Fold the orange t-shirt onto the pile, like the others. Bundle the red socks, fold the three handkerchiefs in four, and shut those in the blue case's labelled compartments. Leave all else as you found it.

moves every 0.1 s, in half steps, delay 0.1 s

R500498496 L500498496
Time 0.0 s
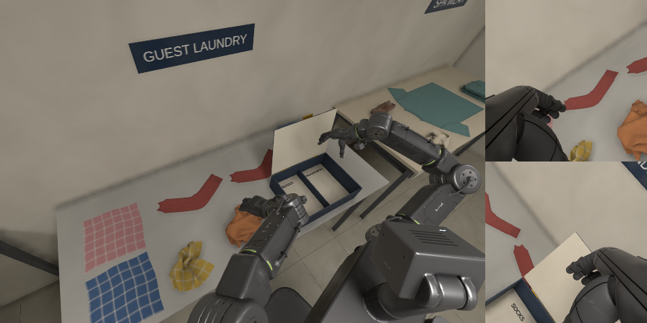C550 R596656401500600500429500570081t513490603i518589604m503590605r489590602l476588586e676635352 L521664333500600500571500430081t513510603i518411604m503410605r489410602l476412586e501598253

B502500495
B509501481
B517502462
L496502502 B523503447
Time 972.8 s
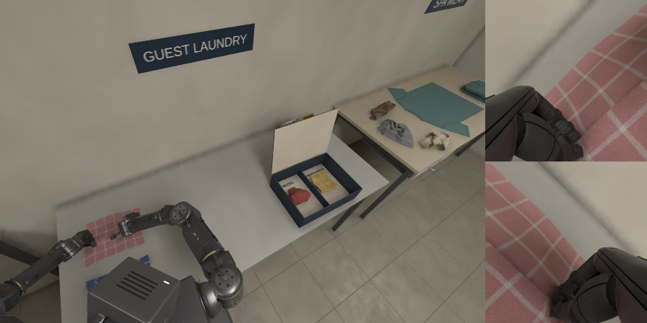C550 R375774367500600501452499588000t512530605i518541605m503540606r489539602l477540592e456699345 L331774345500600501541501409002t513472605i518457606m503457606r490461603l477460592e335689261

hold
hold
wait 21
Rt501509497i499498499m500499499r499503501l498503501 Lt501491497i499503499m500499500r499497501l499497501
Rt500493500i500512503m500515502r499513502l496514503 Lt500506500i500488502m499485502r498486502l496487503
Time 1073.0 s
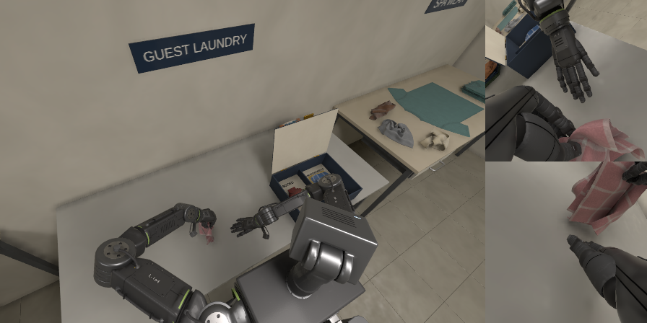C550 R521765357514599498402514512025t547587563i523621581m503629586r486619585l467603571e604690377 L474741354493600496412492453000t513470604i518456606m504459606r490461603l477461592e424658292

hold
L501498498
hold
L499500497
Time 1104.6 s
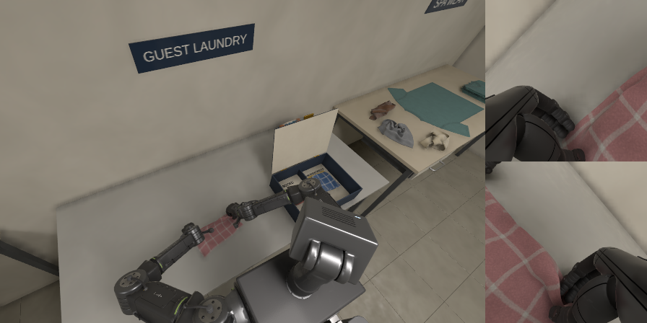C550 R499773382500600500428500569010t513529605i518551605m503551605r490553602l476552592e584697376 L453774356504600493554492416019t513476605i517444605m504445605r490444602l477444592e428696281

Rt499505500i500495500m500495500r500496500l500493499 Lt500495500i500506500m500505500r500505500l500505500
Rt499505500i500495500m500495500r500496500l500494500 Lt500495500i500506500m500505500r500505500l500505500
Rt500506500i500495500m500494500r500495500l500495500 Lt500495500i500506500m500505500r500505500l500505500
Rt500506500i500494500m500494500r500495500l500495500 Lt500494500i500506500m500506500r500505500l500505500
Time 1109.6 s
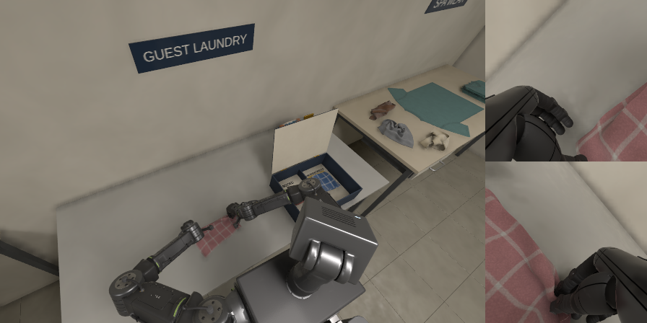C550 R499773382500600500428500569000t514534606i520545606m504542607r489540603l476539592e584697376 L453767356504600493554492416034t513484604i517438605m503438605r490437602l477436592e426692280

L503508499502500501500t501481496i500509498m501505499
L504514498503502502500t500496500i500502500m500501500
L504518498505502503500t499503500i500499500
L504520498505502503500t499509502
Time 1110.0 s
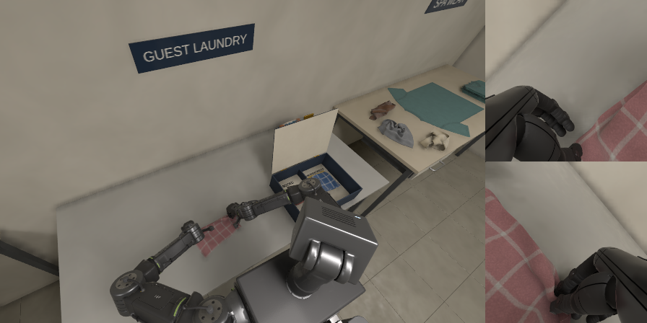C550 R499773382500600500428500569000t514534606i520545606m504542607r489540603l476539592e584697376 L453768356504600494554493416019t513473603i517443605m503441605r490439602l477438592e427693280

L504522498505502503500
L503522499
L503522499
L503518499502500501500e505506507
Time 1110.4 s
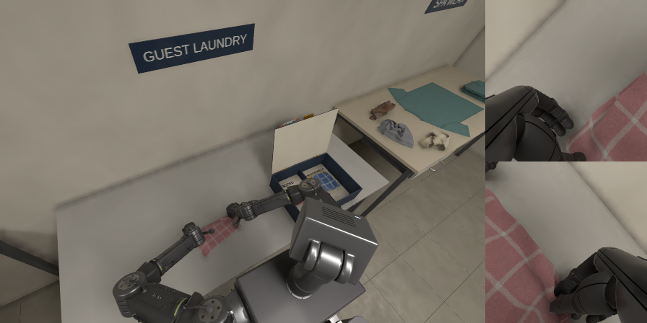C550 R499773382500600500428500569000t514534606i520545606m504542607r489540603l476539592e584697376 L453772356502600496553496415028t512481604i517440605m503440605r490439602l477438592e428696279

L503514499
hold
hold
Li501499501
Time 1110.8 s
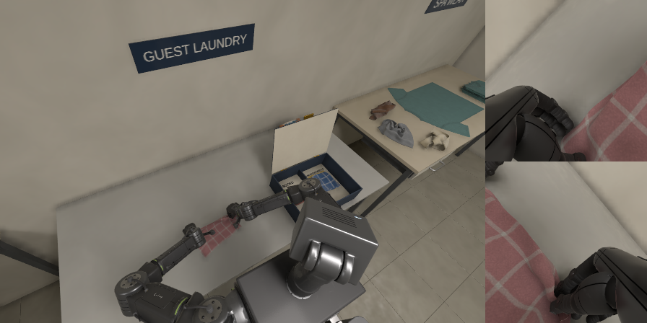C550 R499773382500600500428500569000t514534606i520545606m504542607r489540603l476539592e584697376 L453774356502600497553497415028t512482604i518441605m503440605r490439602l477438592e428696280

hold
Lm500499501
Lt501500500
hold
Li500498500
Lt500495500i500504500m500505500r500505500l500504500
Li500505500l500505500
Lt500495500m500505500r500505500l500505500
Lt500495500i500506500m500505500r500505500l500505500
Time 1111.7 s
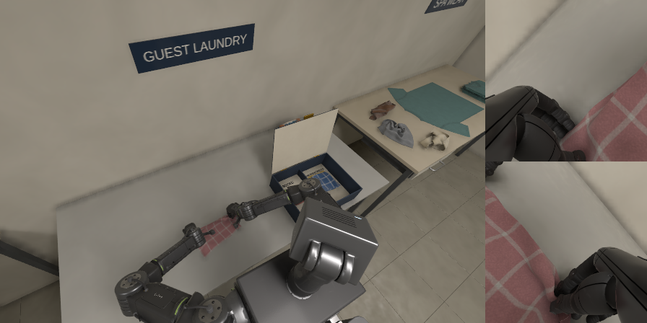C550 R499773382500600500428500569000t514534606i520545606m504542607r489540603l476539592e584697376 L453774357502600498553497415021t513478605i518444606m503445605r490444602l477442592e428696280

Li500506500m500505500r500505500l500505500
Lt500496500i500506500m500505500r500505500l500505500
Lt500495500i500506500m500506500r500505500l500505500
Lt500494500i500507500m500506500r500505500l500505500
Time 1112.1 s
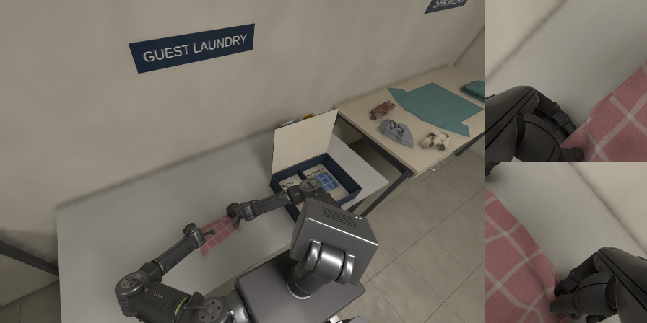C550 R499773382500600500428500569000t514534606i520545606m504542607r489540603l476539592e584697376 L454774357502600497553497415013t513475605i518449606m503450606r490449602l477448592e428696280

Lt500494500i500507500m500506500r500505500l500505500
Lt500493499i500507499m500506499r500505500l500505500
Lt500492499i500508498m500506499r500505500l500505500
Lt500492499i500507498m500506499r500505500l500506500
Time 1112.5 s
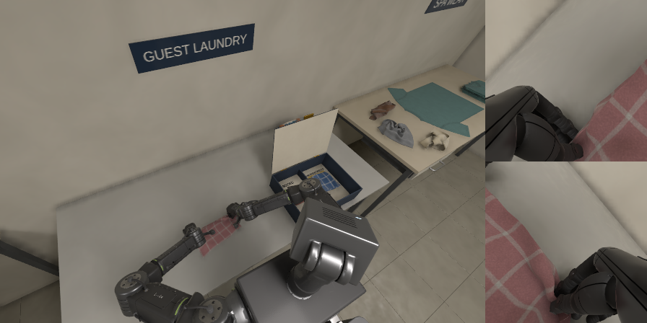C550 R499773382500600500428500569000t514534606i520545606m504542607r489540603l476539592e584697376 L454774356502600497553496415003t513472605i518455606m503456605r490455602l477453592e428696280

Lt500498499m500505500r500506500l500506500
Lt500493498i499503499m501501499
Lt501487496i499506498m501503498
Lt501483495i499507497m501503498
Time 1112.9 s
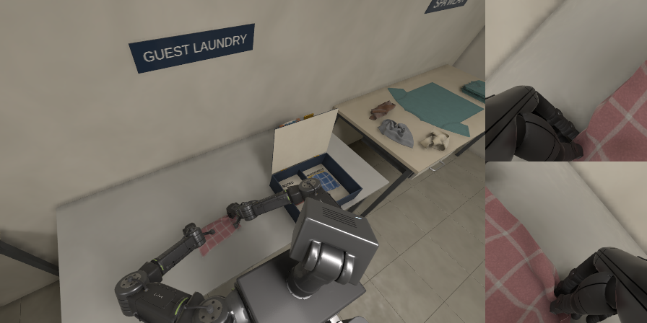C550 R499773382500600500428500569000t514534606i520545606m504542607r489540603l476539592e584697376 L454774357502600497553496415000t513471605i518458606m503459605r490461603l476460592e428696280

Lt501484495
hold
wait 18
R502490497500502500500 L500494496
R505480496500506500500 L500484496502502501500
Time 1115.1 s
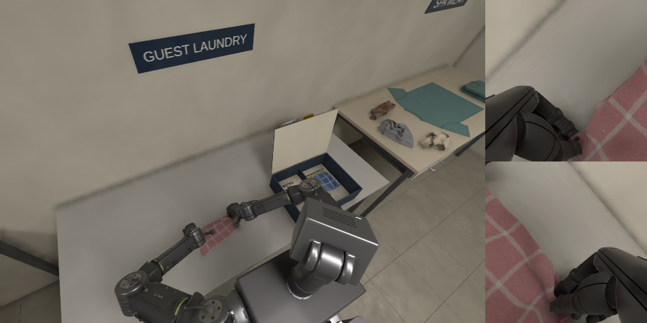C550 R499773382500600500428500569000t514534606i520545606m504542607r489540603l476539592e584697376 L454774357502600497553497415000t513470605i518458605m503459605r490461602l476460592e428696280

R506468494500510500500 L501470494503504502500
R507462492500512500500e502482508 L501460494505504503500
R508456491500512500500 L503454490503504502500
R509456489500512500500 L503452490503504502500
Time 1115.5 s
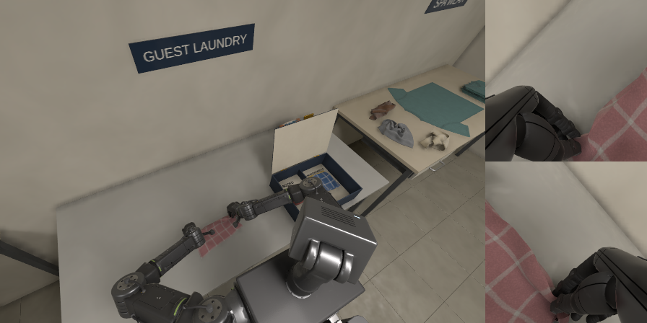C550 R500768382500600500431500573000t514534606i520545606m504542607r490538603l476539592e586695377 L454770356501600499551498414000t513468605i518458605m503459605r490461602l476460592e427695278

R509454489500512500500 L504452489502506501500
R511456488500510500500 L505452487
R512456486500508500500 L505452484499506502500
R512456484500508500500 L506452482e486472488
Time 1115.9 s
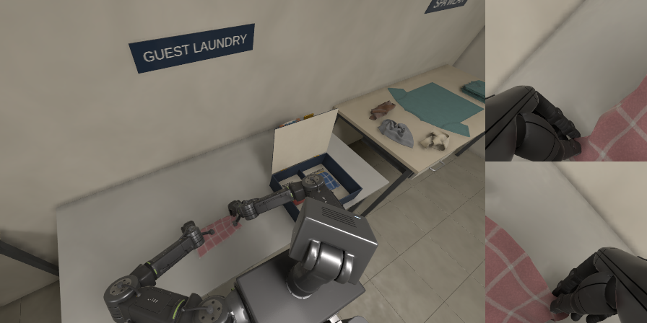C550 R501761380500600500437500578000t514534606i520545606m504542607r490538602l476539592e587692378 L454762354500600500549500413000t513468605i518458605m503459605r490461602l476460592e424691275

R512456484501508498500 L507454481500506500500e488472489
R512458484501508498500 L508454482500506500500
R513458485500508500500 L508454482500506500500
R512456484498508499500e502480508 L507452483500506500500
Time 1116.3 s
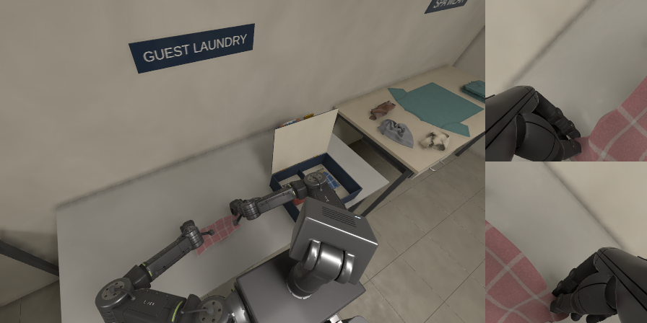C550 R503753377500600500441500580000t514534606i520545606m504542607r490538602l476539592e588690379 L455754351500600500546500411000t513468605i518458605m503459605r490461602l476460592e422686272

R512454484500506500500e497466512 L507454483
R511454485500504500500e492454514 L506454485500504500500
R510454487500504500500e491446516 L506452485500504500500
R510454487e489442515 L506452485
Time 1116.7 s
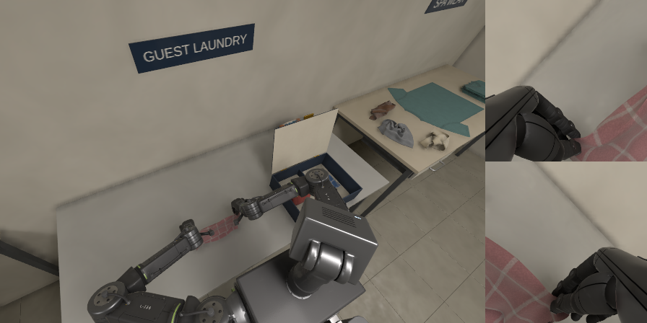C550 R505744374500600500444500583000t514534606i520545606m504542607r490538602l476539592e588682381 L456745348500600500543500410000t512468605i518458605m503459605r490461602l476460592e420681268

R509454489500504500500e488440514 L507454488500504500500
R509456489498504499500e491444511 L507456488
R508460491e489448507 L506462490
R507466492e493458505 L505468491500502500500
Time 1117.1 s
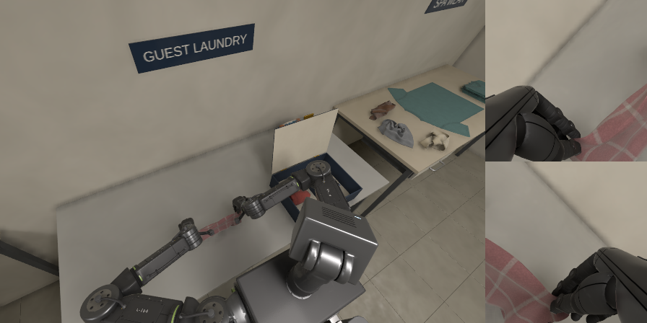C550 R507737373500600500446500584000t514534606i520545606m504542607r490538602l477539592e587672383 L457737346500600501541501409000t512468605i518458605m503459605r490461602l476460592e419678266

R506478494501502498500 L506478494
hold
hold
hold
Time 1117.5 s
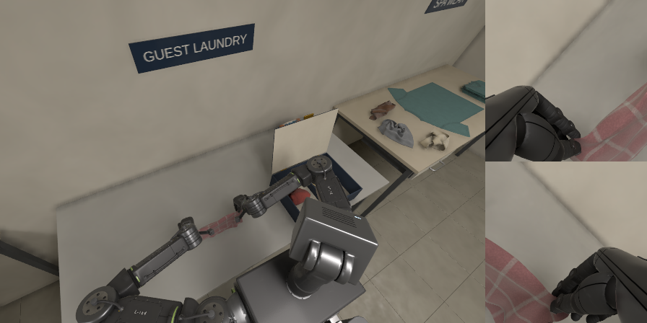C550 R507733372501600500447500585000t514534606i520545606m504542606r490538602l477539592e586669384 L457733345500600501541501409000t512468605i518458605m503459605r490461602l476460592e419677266

hold
hold
hold
hold
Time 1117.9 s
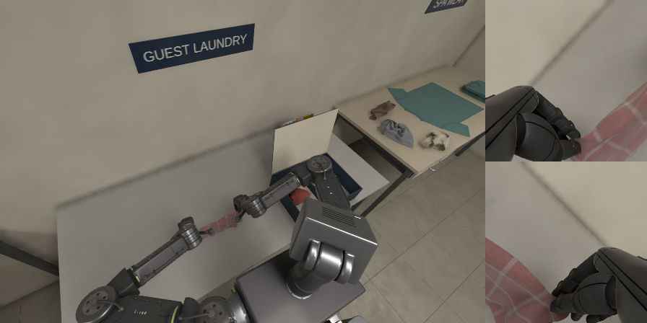C550 R507733372501600500447500585000t514534606i520545606m504542607r490538602l476539592e586669384 L457733345500600500541501409000t512468605i518458605m503459605r490461602l476460592e419677266

hold
hold
hold
hold
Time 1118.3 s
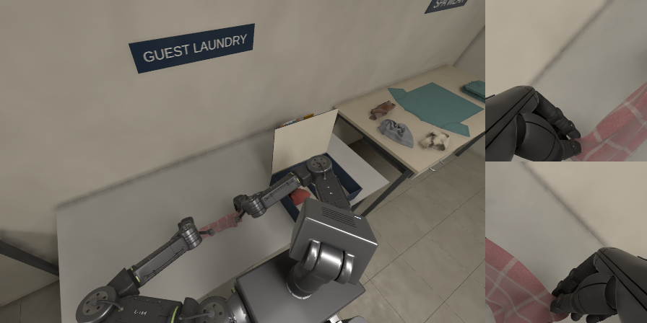C550 R507733372501600500447500585000t514534606i520545606m504542607r490538602l476539592e586669384 L457733345500600500541501409000t512468605i518458605m503459605r490461602l476460592e419677266

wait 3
L500500500
R497500505502500501500 L497500505
R494500515e493488500 L494500515502500501500
R489502523504500505500e493488500 L490500522505500503500
R486502529506500506500 L487502527507500504500
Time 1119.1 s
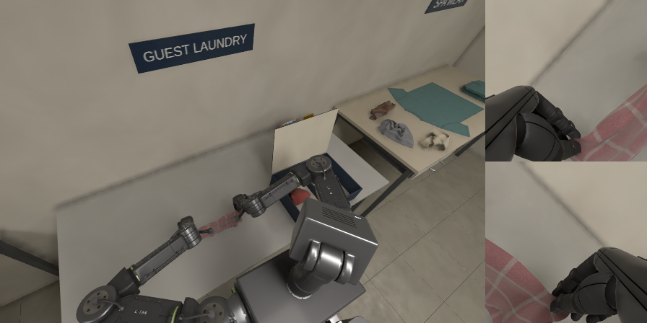C550 R506733374500600501447499585000t514534606i520545606m504542607r490538602l476539592e585668384 L456734348499600501541502409000t512468605i519458605m503459605r490461602l476460592e419677267

R485502530506500506500 L485502530507500504500
R484500532507500504500 L484502532508500502500
R484502532507500504500 L483502534508500502500
R484504532509500505500 L483502534510500503500
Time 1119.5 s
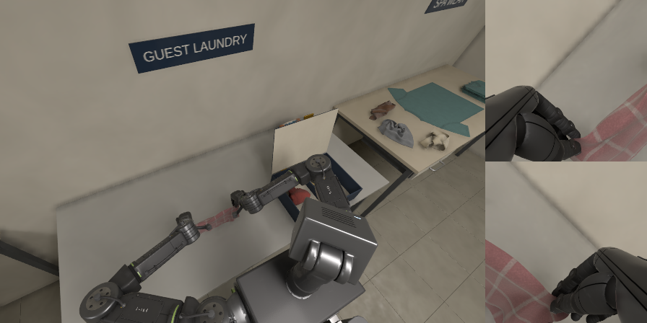C550 R503734379498600504447495585000t514534606i520545606m504542607r490538602l476539592e585668384 L453734353498600505541505409000t512468605i519458605m503459605r490461602l476460592e419678268

R483504534509500505500 L483502534509500505500
R484506532509500505500 L483504534509500505500
R483506534509500505500 L484506532509500505500
R484508532508500507500 L484508532509500505500e504506516
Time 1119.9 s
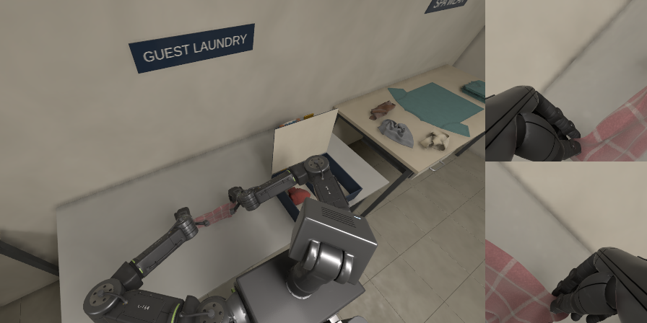C550 R499735386495599510447489584000t514534606i520545606m504542607r490538602l476539592e583670384 L449735360495599510540511409000t512468605i518458605m503459605r490461602l476460592e420680271

R484508532508500507500 L484510532510500503500e504504516
R486510531508500507500 L484510532510500503500
R486514531510500506500 L484512528510500503500
R487516527510500506500 L488516525510500506500
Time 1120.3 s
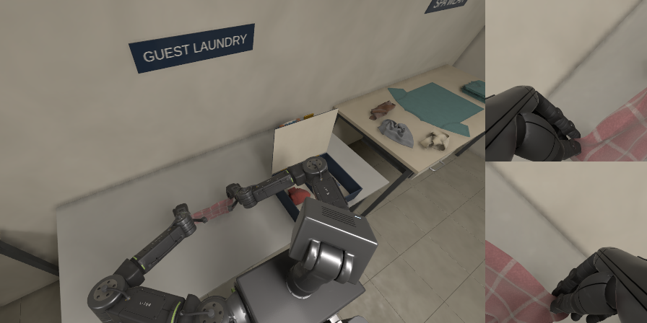C550 R496737392491599514448483584000t514534606i520545606m504542607r490538602l477539592e582672383 L446737366493599516540517410000t512468605i518458605m503459605r490461602l476460592e421681274

R489522519509500505500e488514497 L489522519509500505500
R493526512507500504500e490516497 L494526515509500505500
R499532506507500504500e493520496 L496532507
R502534501e496524495 L502534501505500503500
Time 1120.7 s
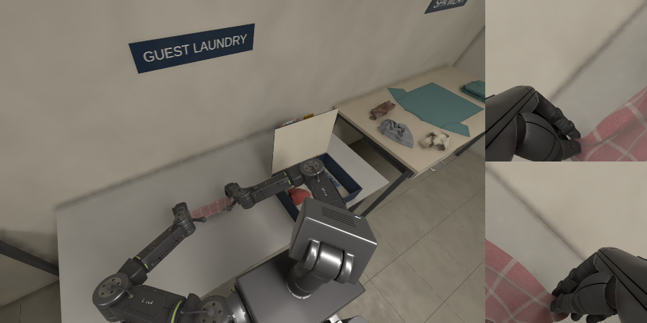C550 R494741396489598518448479583000t514534606i520545606m504542607r490538602l477539592e581674383 L444741369491598520539522411000t512468605i518458605m503459605r490461602l476460592e421683275

R506536494502500504500e496524495 L504536493
R507536488 L507536488
R509534484 L509534484502500501500
R511534481 L511534481
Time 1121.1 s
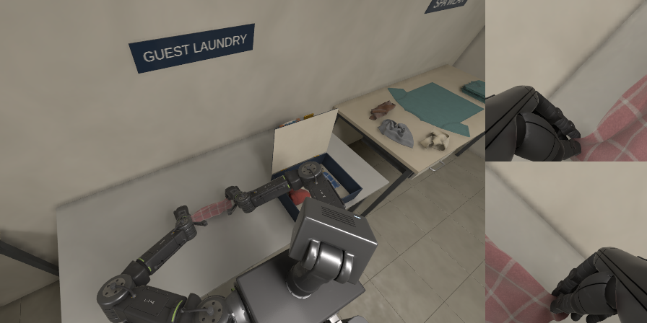C550 R495747395488597520449477582000t514534606i520545606m504542607r490538602l476539592e580678382 L445748368490597521539524411000t512468605i518458605m503459605r490461602l476460592e423687275

R513532478 L513532478
R514532476 L514530476
R515530474 L515528474
R516528472 L516528472
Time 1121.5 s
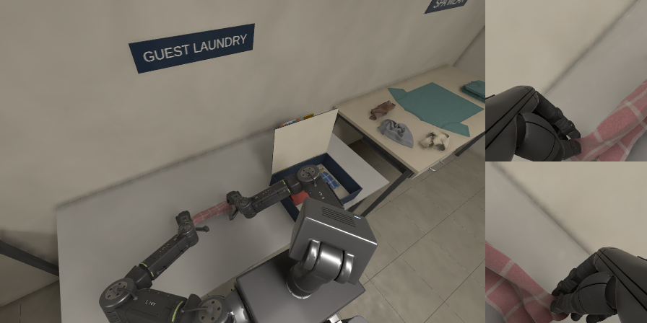C550 R497754391487597520449476583000t514534606i520545606m504542607r490538602l476539592e581683381 L447754364490597522539524411000t512468605i518458605m503459605r490461602l476460592e424691273

R516528472 L516528472
R518528473e499516495 L516526472e502510492
R516526472 L516526472e502508492
R517524471 L517524471
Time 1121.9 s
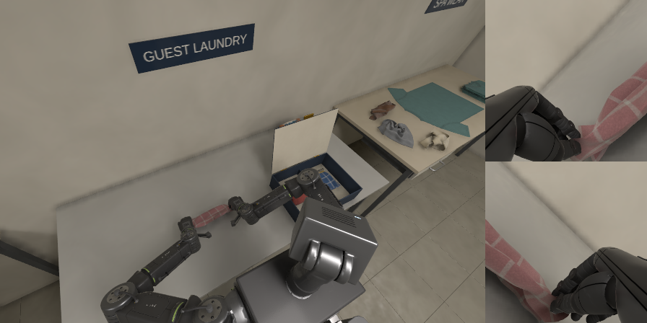C550 R499759387487597520449476582000t514534606i520545606m504542607r490538602l476539592e581686380 L449759360490597522539524411000t512468605i518458605m503459605r490461602l476460592e424693271

R518524469 L518524469498500499500
R518524469499500497500 L518524469
R517522471 L520522470498500499500
R518522469498500499500 L520522470498500499500
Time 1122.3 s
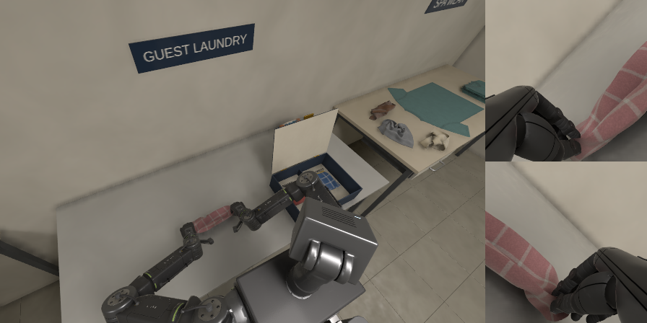C550 R502763381488597520448477582000t514534606i520545606m504542606r490538602l477539592e581690379 L452764354490597521539524411000t512468605i518458605m503459605r490461602l476460592e425695268

R518520469498500499500 L518520469498500499500
R519520467 L518522469
R518520469498500499500 L518520469498500499500
R517518471498500499500e500510496 L517518471497500498500
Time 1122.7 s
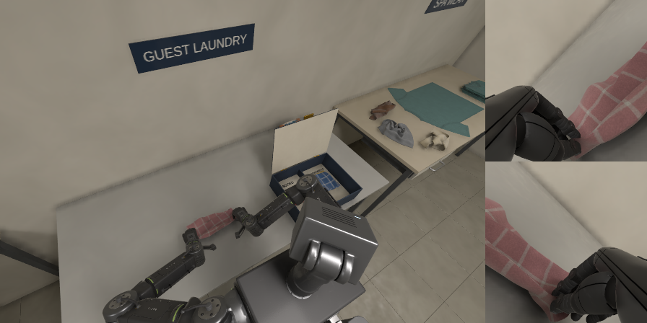C550 R505767376489598519448478583000t514534606i520545606m504542606r490538602l477539592e582692378 L455767350491597521539523411000t512468605i518458605m503459605r490461602l476460592e425697266

R515516474 L515514474
R513512478498500499500 L513512478
R508508486498500499500 L509508484
hold
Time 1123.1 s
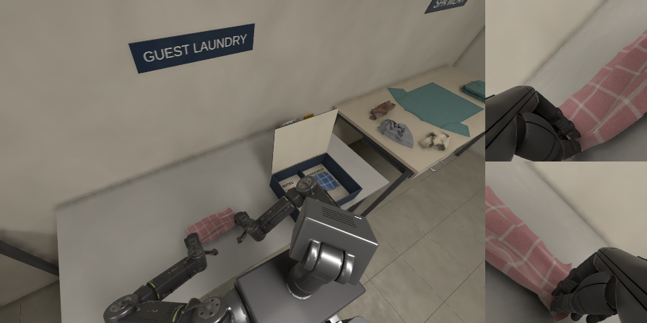C550 R507770371489598518448479583000t514534606i520545606m504542606r490538602l477539592e582695377 L457770345492598519540521411000t512468605i518458605m503459605r490461602l476460592e426698264

R504500498
hold
hold
hold
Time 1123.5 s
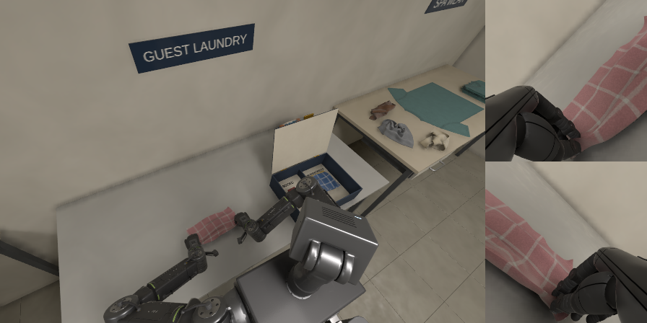C550 R508770371489598517448480583000t514534606i520545606m504542606r490538602l476539592e583695376 L457770345492598519540521411000t512468605i518458605m503459605r490461602l476460592e426698264

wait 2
R503498495 L504498493
R507496488 L507496488
R510496483 L510496483
R512496479 L512496479e498496496
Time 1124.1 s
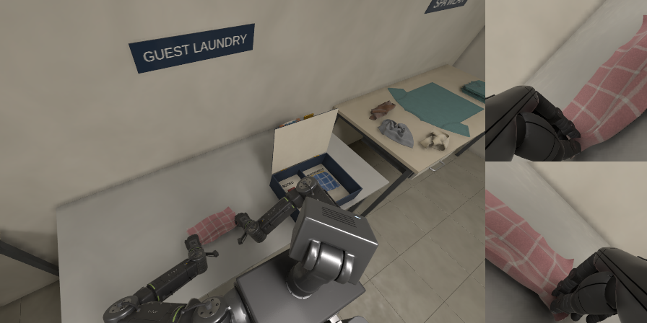C550 R508769370489598517448480583000t514534606i520545606m504542606r490538602l477539592e583695376 L458770343492598519540521411000t512468605i518458605m503459605r490461602l476460592e426698263

R513498478 L513498478
R514500476 L513498478
R514502476 L513502478
R513502478 L513504478
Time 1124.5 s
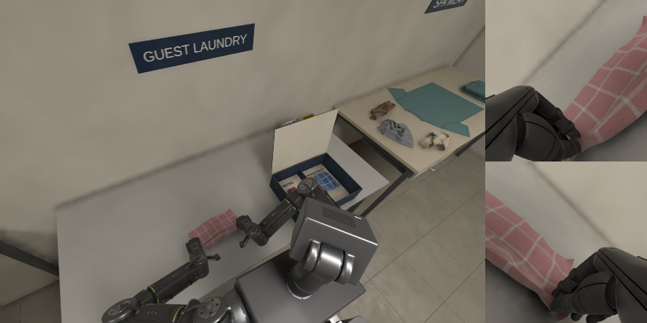C550 R510769366489598517448480583000t514534606i520545606m504542606r490538602l476539592e584697376 L460770339492598519540521411000t512468605i519458605m503459605r490461602l476460592e426698261

R511504481 L511504481
R510504483 L512504484
hold
L506500494
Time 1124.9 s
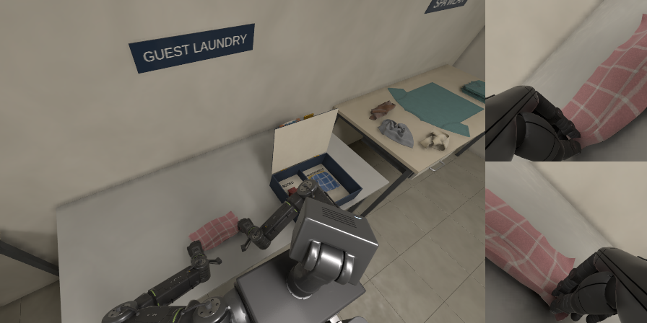C550 R512770363489598517448480583000t514534606i520545606m504542606r490538602l476539592e584698375 L462771337492598519540521411000t512468605i519458605m503459605r490461602l476460592e426698260

R503500499
L501498498
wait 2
R504502493497500498500t499516495i497491497m500496498r500501500l500501500 L504502493497500498500t501488496i499506498m500502499r500499500l500499500
R507504488493500496500t499505498i498499499m499504499r499508501l498507501 L507504488492500498500t501497498i499498500m500494500r499492501l498493501
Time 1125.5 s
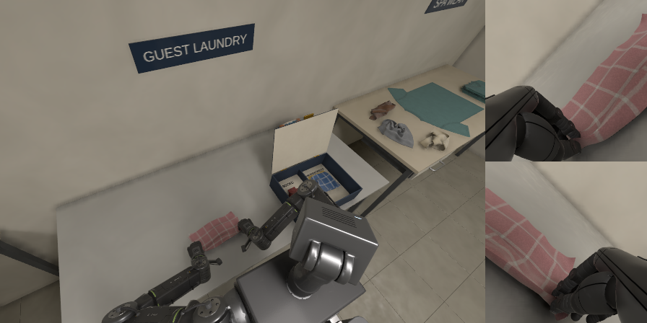C550 R512770363489598517448480583000t514534606i520545606m504542607r490538602l476539592e585698375 L462771336492598519540521411000t512468605i519458605m503459605r490461602l476460592e426699260

R510506483491500495500t498489499i499513500m500511498r499517502l498520501 L509506484490500497500t500509500i499486501m500487500r499479502l498483501
R510504483491500495500t499482498i499516499m500522500r500522500l499522501 L512504484489500496500t500515500i500481501m500484500r499480500l500480500
R510504483490500494500t500480498i499518498m500518499r500516499l502517499 L512504484490500494500t500517501i500481500m500483500r501486499
R510502483490500494500t500488499i500510498m500511500r501509498l502507499 L512502484490500494500t500510500i500490499m500489500r501492498l501492499
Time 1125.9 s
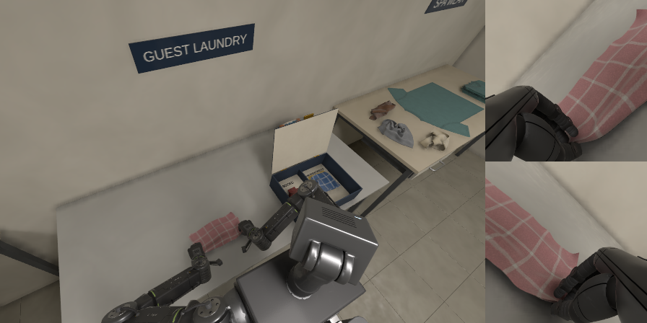C550 R513771360492599513447485584011t513528605i518553607m503551605r489553604l474555593e585699375 L463772334493599514540516410013t513474605i518447606m503448605r489445604l475446593e426698259

R510502483490500494500i500504500r500504499l502504499 L510502483490500497500l501495499
R510500483492500493500 L510500483490500497500
hold
R506498494497500498500r500501500 L504498493497500498500
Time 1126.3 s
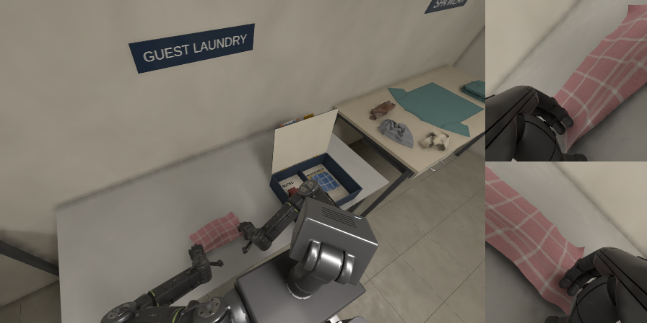C550 R515772357496600507447492584034t513516604i518563606m503562605r489562602l477564592e585699375 L465772331496600508540508409034t513484605i518437605m503438605r490437602l476436592e426698259

hold
hold
hold
hold
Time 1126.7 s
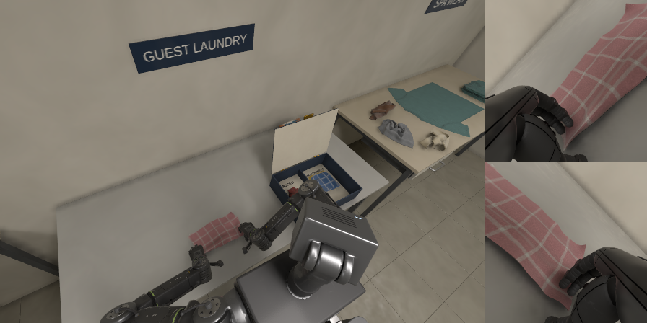C550 R515772357497600505447494585034t513516604i518563606m503562605r489563602l477564592e586698375 L465772330497600507540507409034t513484605i518437605m503437605r490437602l477436591e425698259

hold
R500480500498500499500t500495500i500505499m500506500r500506500l500506500e495484509 L500478500498500499500
R501460503t500489500i500511499m500511500r500511500l500511499e492462518 L497458501497500498500
R501444505495494497500t500488500i500511500m500511500r500511500l500511499e496448523 L495444501494504499500
R501442510496486495500t500492500e507444525 L491442504494510499500
R501448514496476495500e517444522 L484448504496518500500
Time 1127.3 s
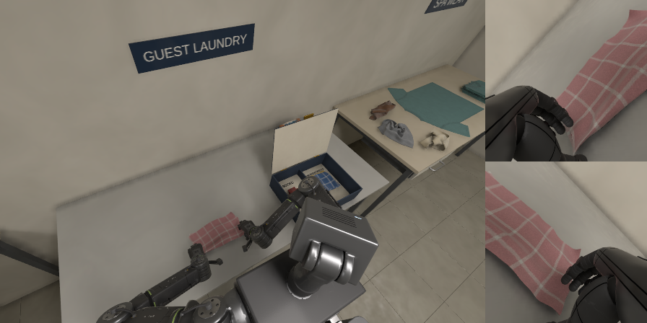C550 R515765357498600504445496584054t513506604i518573605m503573605r489573602l477575591e586691378 L464765330498600504539505408034t513484605i518437605m503437605r490437602l477436591e423693258

R499454518496468495500e525442521 L478454506498526499500
R500460521498462496500m500501500e528440519 L471462506498528499500
R500466523498460496500 L470466508498530499500
R499468525497460498500 L468468507498530499500
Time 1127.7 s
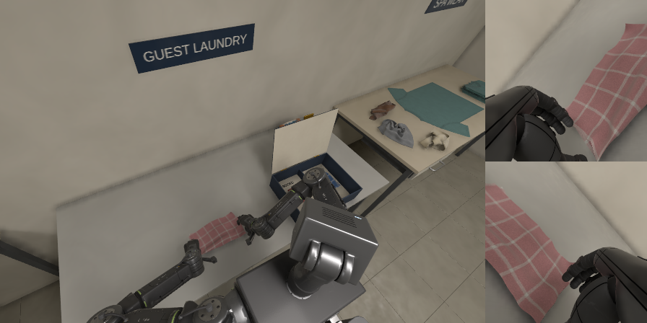C550 R515757361500600501430499571058t513504604i518574606m503574605r489575602l477576591e590681382 L460758332499600503525503403034t513484605i518437605m503437605r490437602l477436591e420685254

R501470526497460498500 L468470507497530501500
R501470526497460498500 L468470507497530501500
R499470525498460496500 L470470508498530499500
R499470525498460496500 L470470508498530499500
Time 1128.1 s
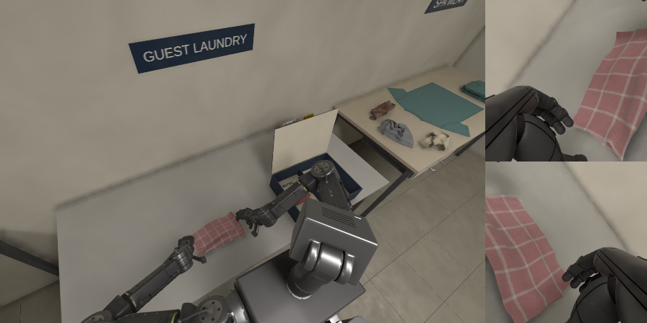C550 R515752365502600500415501552058t513504604i518574606m503575605r489575602l477576591e595671383 L454752333499600501507501400034t513484605i518437605m503437605r490437602l477436591e419678251

R499472525498460496500 L467472509498530499500
R498474524499460497500e508454502 L466474510498530499500
R497478526501460498500e505462503 L465476512500530500500
R495480525503460499500e500468500 L465478512500528500500e498484503
